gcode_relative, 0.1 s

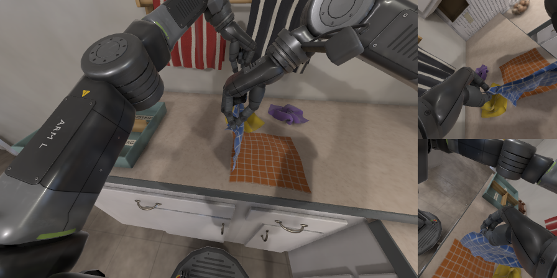R 369 -20 227, 0 0 -100, 0 100 0, 0, tips 19 48 121, 26 57 126, 6 51 123, -10 43 56, -22 42 51. L 583 -21 262, 0 0 -100, -13 99 0, 0, tips 11 -42 124, 17 -52 126, 6 -45 63, -10 -43 56, -22 -42 51. Base. Head 8 42. Camera 94 11 429, 71 10 -70, 14 -99 -1

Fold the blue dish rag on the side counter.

G4 P0
